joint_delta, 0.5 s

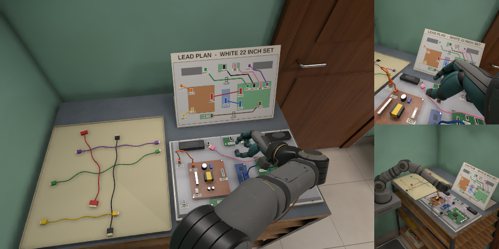R joints 35 47 -27 75 79 75 -69, 499 -295 1023, 18 54 -82, 98 -14 13, 16, tips 13 20 104, 13 59 106, 5 36 62. Torso joints 588. Base. Camera 188 -98 1601, 58 -7 -81, -12 -99 0

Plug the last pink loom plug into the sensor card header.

R449486545624646313566499t500499500i500500500m500500500 B500500500
